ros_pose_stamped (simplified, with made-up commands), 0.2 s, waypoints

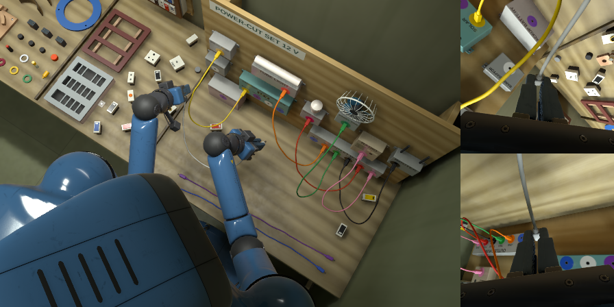R 494 37 152, 51 -37 -78, 35 91 -21, 10. L 504 325 230, 68 -2 -73, -44 78 -44, 10. Base. Camera 92 -121 1530, 23 15 -96, 53 -85 -1
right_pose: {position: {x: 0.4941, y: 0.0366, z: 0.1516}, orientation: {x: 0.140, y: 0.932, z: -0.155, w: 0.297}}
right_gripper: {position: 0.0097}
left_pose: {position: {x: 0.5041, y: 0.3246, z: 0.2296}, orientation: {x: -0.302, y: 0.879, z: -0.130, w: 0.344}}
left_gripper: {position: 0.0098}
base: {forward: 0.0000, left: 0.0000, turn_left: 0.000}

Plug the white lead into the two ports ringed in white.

right_pose: {position: {x: 0.5143, y: 0.0609, z: 0.1616}, orientation: {x: 0.088, y: 0.939, z: -0.144, w: 0.298}}
right_gripper: {position: 0.0000}
left_pose: {position: {x: 0.5231, y: 0.3129, z: 0.2196}, orientation: {x: -0.259, y: 0.876, z: -0.199, w: 0.354}}
left_gripper: {position: 0.0000}
base: {forward: 0.0008, left: -0.0001, turn_left: 0.000}
